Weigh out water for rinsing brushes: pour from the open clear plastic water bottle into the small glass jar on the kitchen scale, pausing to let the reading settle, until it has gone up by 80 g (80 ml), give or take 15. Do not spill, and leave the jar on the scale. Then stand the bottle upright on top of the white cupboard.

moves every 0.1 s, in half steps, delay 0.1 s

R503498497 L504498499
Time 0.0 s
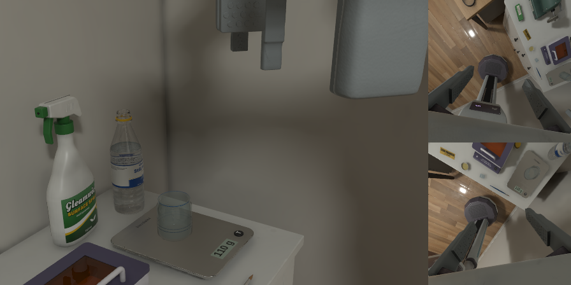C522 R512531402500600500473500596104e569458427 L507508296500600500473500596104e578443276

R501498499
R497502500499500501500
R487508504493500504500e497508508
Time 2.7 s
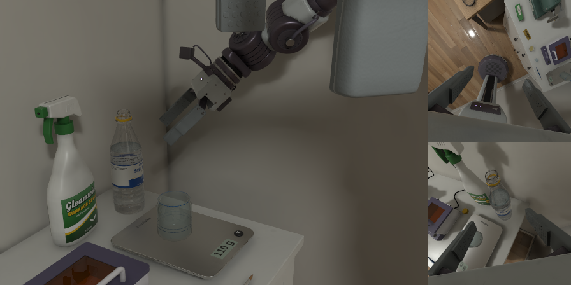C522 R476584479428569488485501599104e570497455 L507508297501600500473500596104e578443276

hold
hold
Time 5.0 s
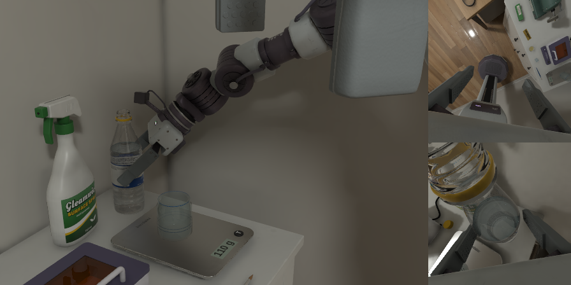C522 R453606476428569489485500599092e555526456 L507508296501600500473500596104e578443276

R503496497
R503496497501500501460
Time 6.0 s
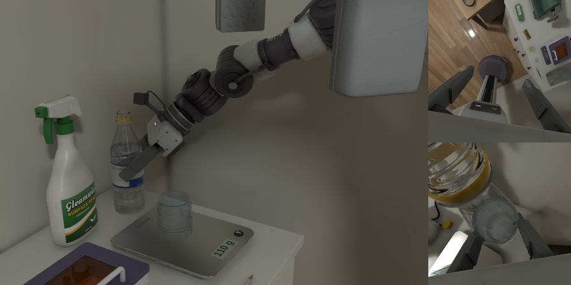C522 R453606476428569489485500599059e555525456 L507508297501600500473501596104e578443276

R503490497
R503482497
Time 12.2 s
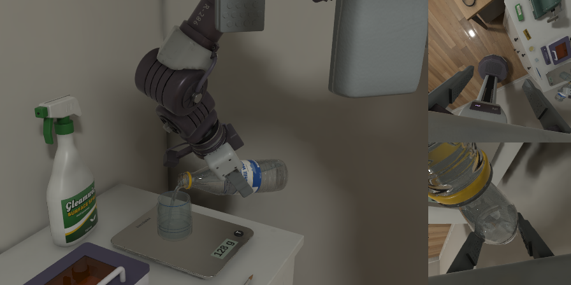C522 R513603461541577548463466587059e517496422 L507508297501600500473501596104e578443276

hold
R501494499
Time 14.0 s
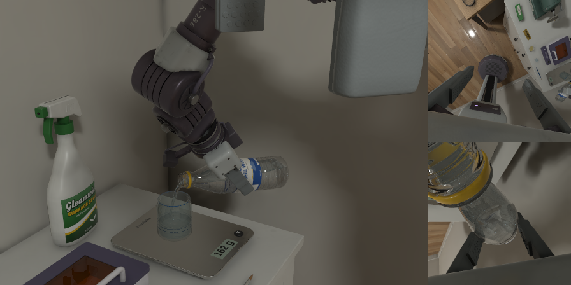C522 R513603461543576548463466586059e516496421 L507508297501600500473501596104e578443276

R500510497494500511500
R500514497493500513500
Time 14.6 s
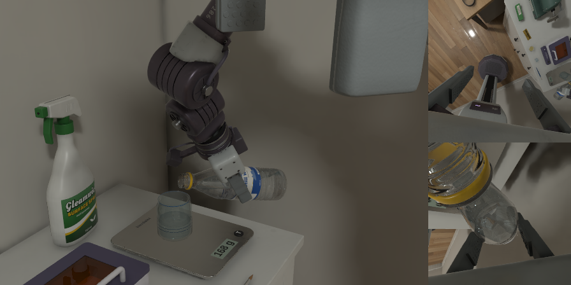C522 R513607461533584544467467588059e522495428 L507508297501600500473501596104e578443276

R501496496500500500500
hold
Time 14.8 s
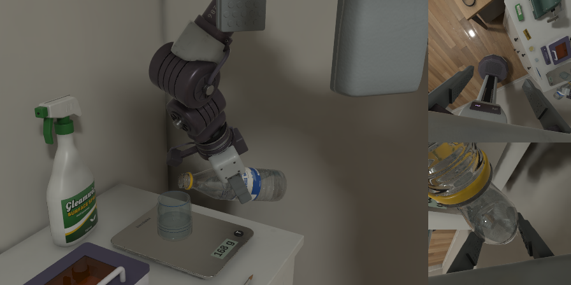C522 R513607461533584544467467588059e522495428 L507508296501600500473500596104e578443276

hold
hold
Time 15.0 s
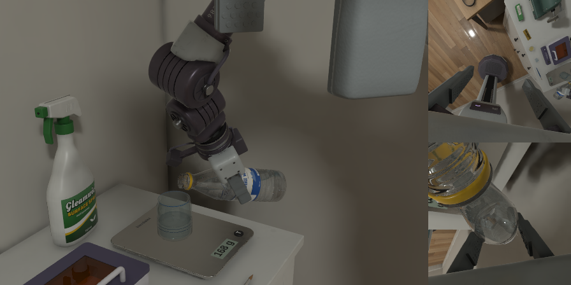C522 R513607461533584544467467588059e522495429 L507508296501600500473500596104e578443276

hold
hold
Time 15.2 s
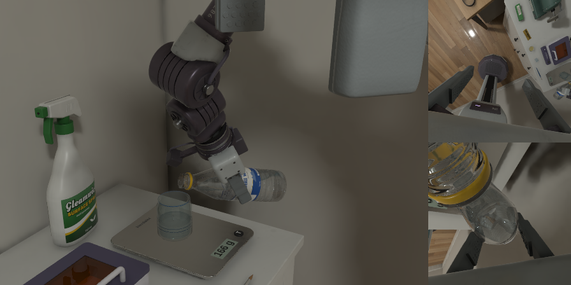C522 R513607461533584544467467588059e522495428 L507508297501600500473500596104e578443276

hold
hold
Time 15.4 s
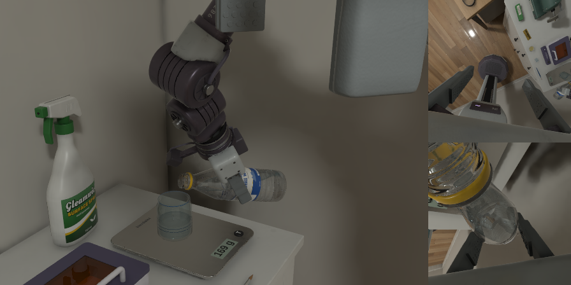C522 R513607461533584544467467588059e522495429 L507508297501600500473501596104e578443276

hold
hold
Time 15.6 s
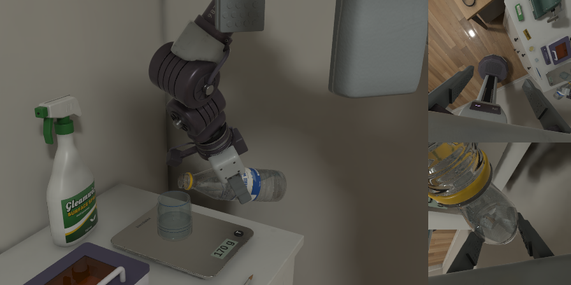C522 R513607461533584544467467588059e522495428 L507508296501600500473500596104e578443276

hold
R503488500503500494500
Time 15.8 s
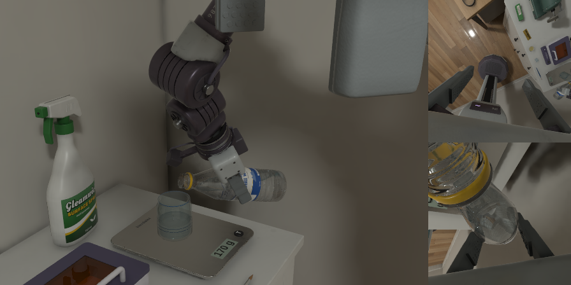C522 R513607461533584544467467588059e522495428 L507508297501600500473501596104e578443276

R506482500504500490500
R506480500507500487500
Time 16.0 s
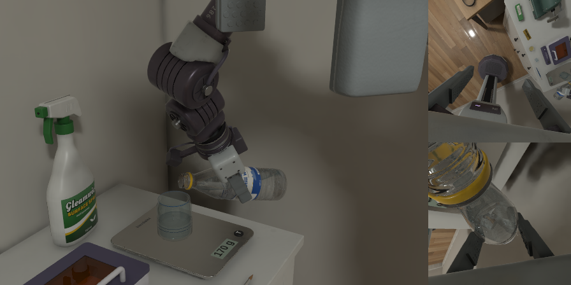C522 R513606461536582545466467588059e521495427 L507508297501600500473501596104e578443276

R507482499507500487500
R506482500506500489500
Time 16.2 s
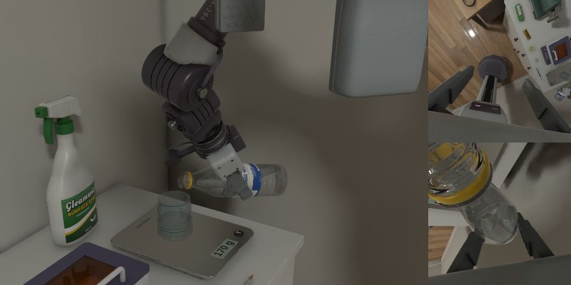C522 R513605461538580546465466587059e520495426 L507508296501600500473501596104e578443276

R506484500506500492500
R503488500504500493500
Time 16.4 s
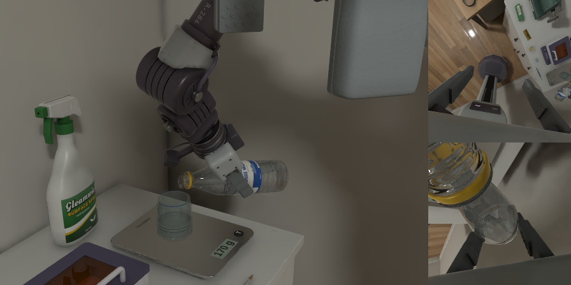C522 R513603461542577548463466587059e517496423 L507508296501600500473501596104e578443276

R504490499503500494500
hold
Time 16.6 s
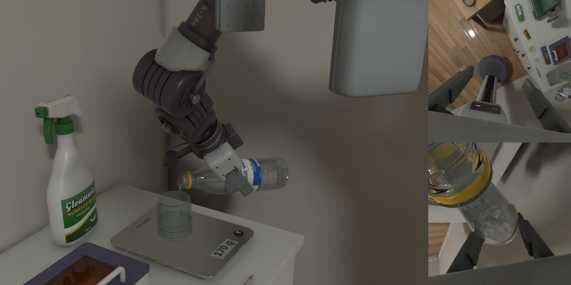C522 R514602461543576548463466586059e516496421 L507508297501600500473501596104e578443276

hold
hold
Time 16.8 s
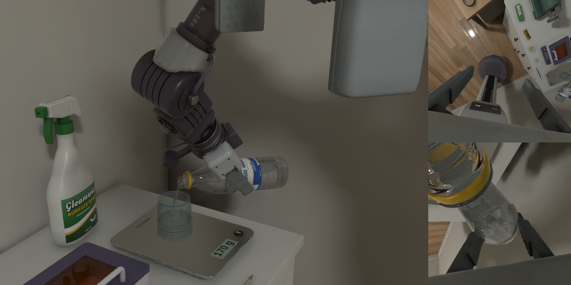C522 R514602461544576549463466586059e516496421 L507508297501600500473501596104e578443276

R501494499
R501494499501500499500
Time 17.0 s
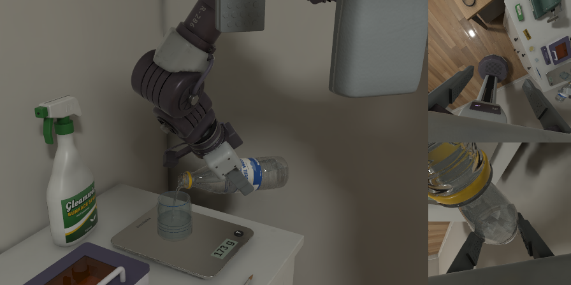C522 R514602461543576549463466586059e516496421 L507508297501600500473501596104e578443276

hold
hold
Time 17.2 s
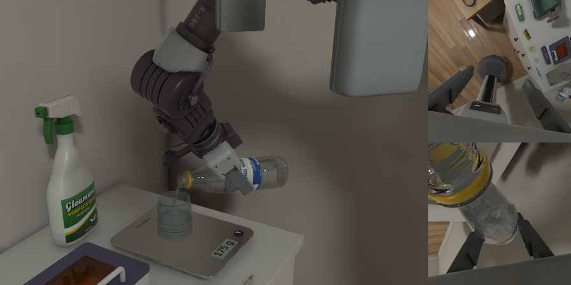C522 R513602461544575549462466586059e515497421 L507508297501600500473501596104e578443276

hold
R504494499
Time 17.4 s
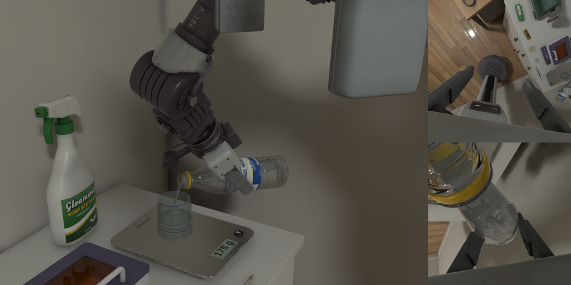C522 R513602461544575549462466586059e515497421 L507508296501600500473500596104e578443276

hold
R503498497500500503500
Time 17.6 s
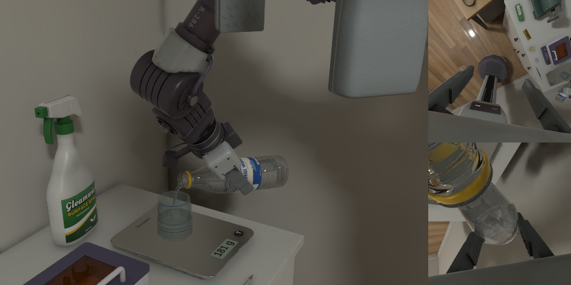C522 R514602461544575549462466586059e516496421 L507508297501600500473501596104e578443276

R500504497497500506500
R500510497494500511500
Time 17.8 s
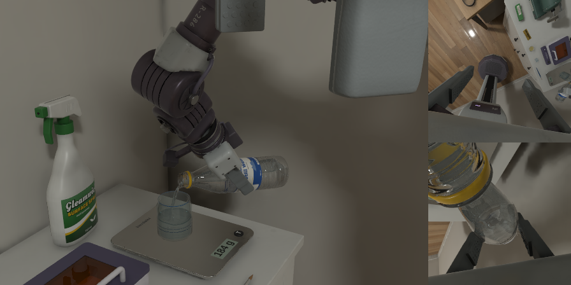C522 R513603461542577548463466587059e516496422 L507508296501600500473500596104e578443276

R500514497494500514500
R501514496494500514500
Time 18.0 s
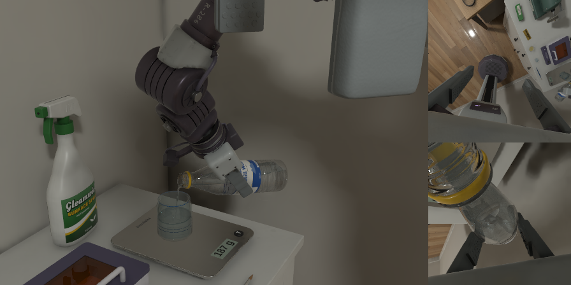C522 R513604461538580546465466587059e519496425 L507508296501600500473500596104e578443276

R500510497494500511500
hold
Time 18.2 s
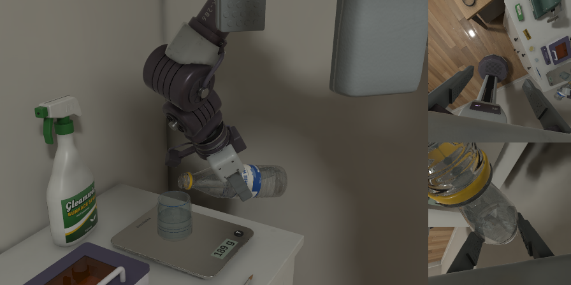C522 R513606461535582545466467588059e521495427 L507508297501600500473501596104e578443276

hold
hold
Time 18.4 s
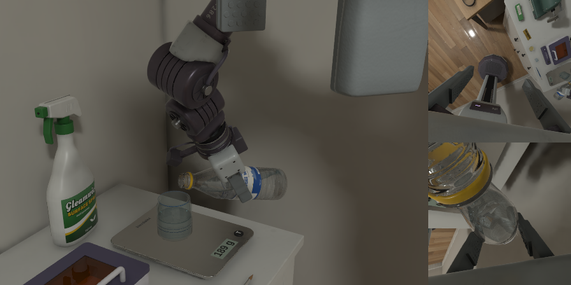C522 R513606461534583544466467588059e522495428 L507508297501600500473501596104e578443276

hold
hold
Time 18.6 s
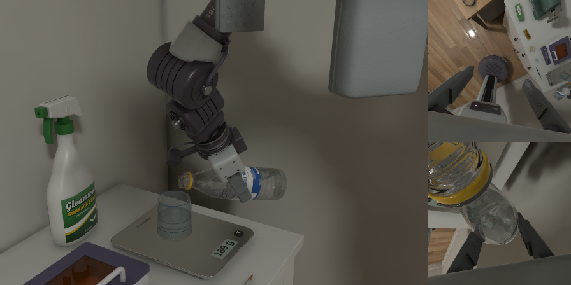C522 R513606461534583544466467588059e522495428 L507508296501600500473500596104e578443276

hold
hold
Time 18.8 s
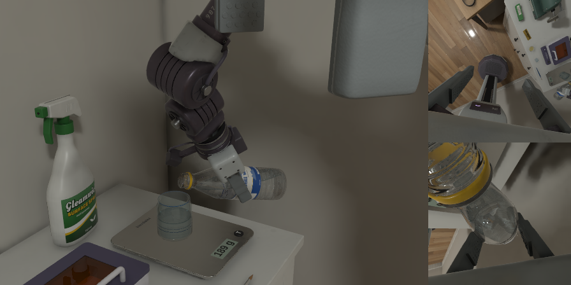C522 R513606461534583544466467588059e522495428 L507508296501600500473500596104e578443276

hold
hold
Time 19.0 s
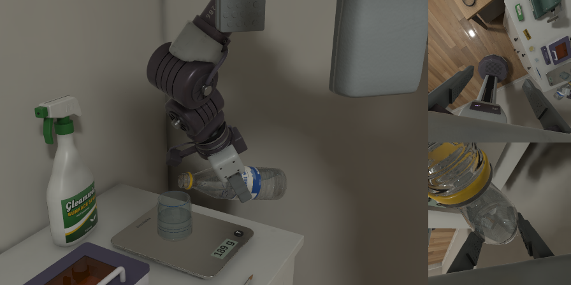C522 R513606461534583544466467588059e522495428 L507508297501600500473501596104e578443276

hold
hold
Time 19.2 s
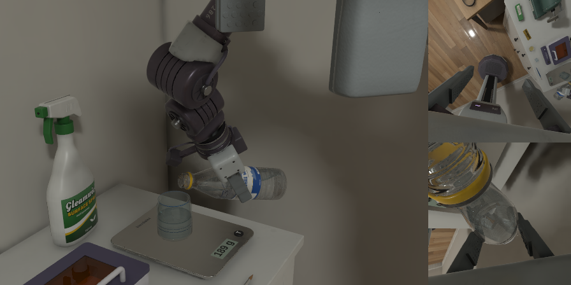C522 R513606461534583544466467588059e522495428 L507508297501600500473500596104e578443276

hold
hold
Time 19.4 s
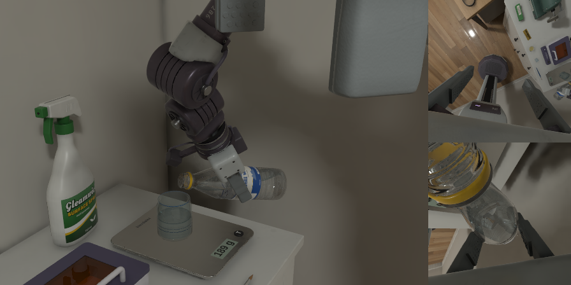C522 R513606461534583544466467588059e522495428 L507508296501600500473500596104e578443276

hold
R501500499499500504500
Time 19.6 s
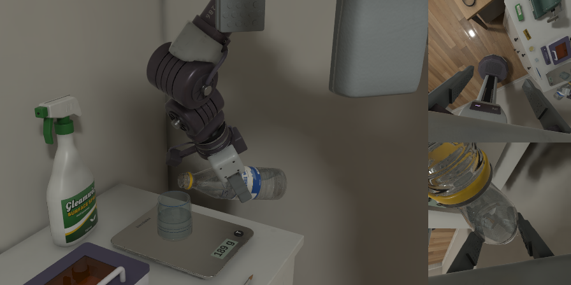C522 R513606461534583544466467588059e522495428 L507508297501600500473501596104e578443276

R499506496496500510500
R496506496491500520500
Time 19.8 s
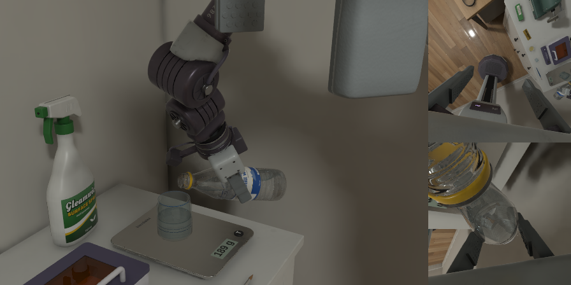C522 R512607461532585543467467589059e524495430 L507508296501600500473500596104e578443276

R492502494487500527500e559484546
R480486497484500532500e574478550
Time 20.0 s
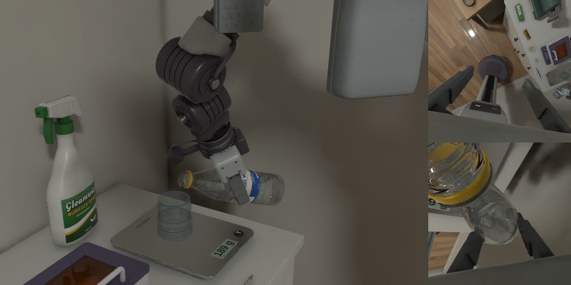C522 R511608461524589539470468590059e530494435 L507508297501600500473500596104e578443276

R469470500484500535500e580476548
R458460505484500535500e579476541
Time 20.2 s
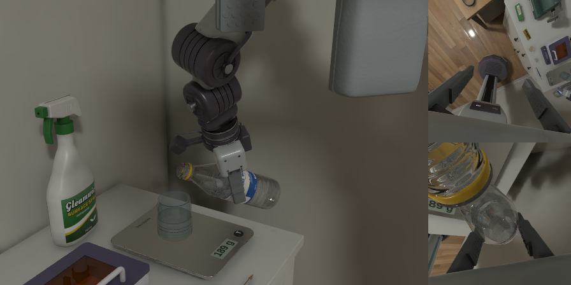C522 R509607461515592535473470592059e534493437 L507508297501600500473500596104e578443276

R450456509484500535500e573478532
R448454512483498534500e568484526
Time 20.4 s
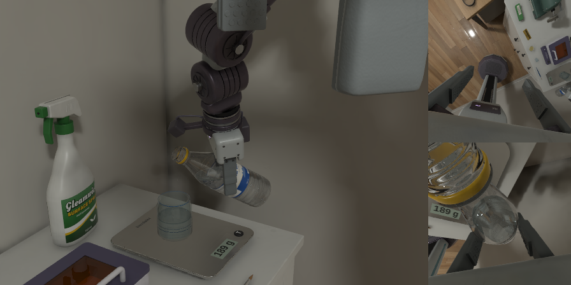C522 R503602462500596528478473594059e546489443 L507508296501600500473500596104e578443276

R445456512484498535500e563490525
R443458513484498535500e556498523
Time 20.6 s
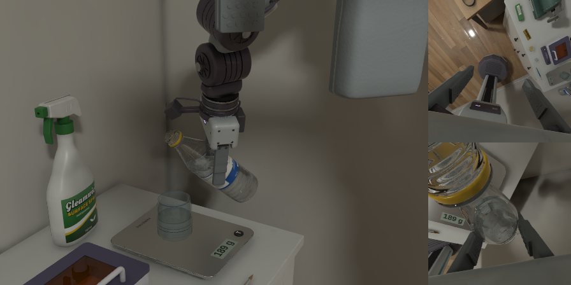C522 R497598463488597522480476595059e553488446 L507508296501600500473500596104e578443276

R443460513483498537500e549506522
R439464515483498537500e544516522
